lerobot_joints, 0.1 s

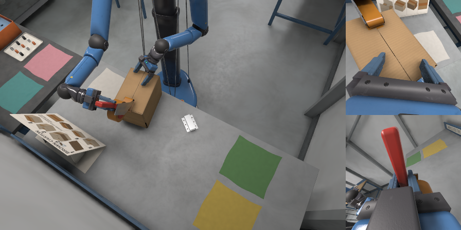R joints 4 40 61 -99 94 128, 663 -35 369, 3 99 -16, 88 -10 -47, 26. L joints -30 -17 131 12 -70 164, 391 -17 222, 49 -52 -70, -72 -69 0, 94. Torso joints 798. Base. Camera 1037 394 1239, -41 -15 -90, -25 97 -5
{"right_j1.pos": 3.9, "right_j2.pos": 39.5, "right_j3.pos": 60.5, "right_j4.pos": -98.5, "right_j5.pos": 93.6, "right_j6.pos": 127.9, "right_grip.pos": 28, "left_j1.pos": -30.3, "left_j2.pos": -17.3, "left_j3.pos": 131.0, "left_j4.pos": 12.2, "left_j5.pos": -69.7, "left_j6.pos": 164.3, "left_grip.pos": 100, "t1.pos": 798.0, "forward.pos": 0.0, "left.pos": 0.0, "turn_left.pos": 0.0}

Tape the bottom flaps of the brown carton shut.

{"right_j1.pos": 3.9, "right_j2.pos": 39.8, "right_j3.pos": 59.8, "right_j4.pos": -98.7, "right_j5.pos": 93.6, "right_j6.pos": 126.9, "right_grip.pos": 0, "left_j1.pos": -30.3, "left_j2.pos": -17.2, "left_j3.pos": 130.5, "left_j4.pos": 12.2, "left_j5.pos": -69.8, "left_j6.pos": 164.2, "left_grip.pos": 100, "t1.pos": 797.8, "forward.pos": -0.1, "left.pos": -0.2, "turn_left.pos": 0.0}
